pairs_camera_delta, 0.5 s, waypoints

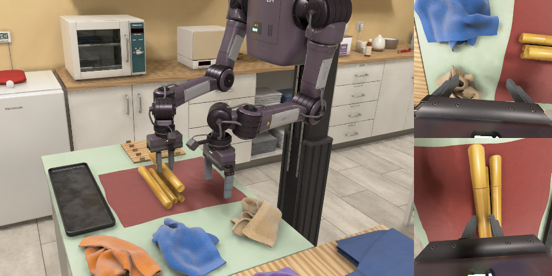R -141 99 1353, -2 92 38, -90 15 -42, 29. L 31 135 1163, -2 93 38, -45 -35 83, 110. Base. Camera 1482, 2 -93 -38

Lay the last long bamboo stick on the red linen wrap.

R: position x=-1 y=+28 z=+12 rotation rx=-0.3 ry=+0.1 rz=-0.1 grip=-4 | L: position x=+0 y=-1 z=+1 rotation rx=-0.1 ry=+0.0 rz=+0.0 | base forward=+0 left=+0 turn_left=+0.0
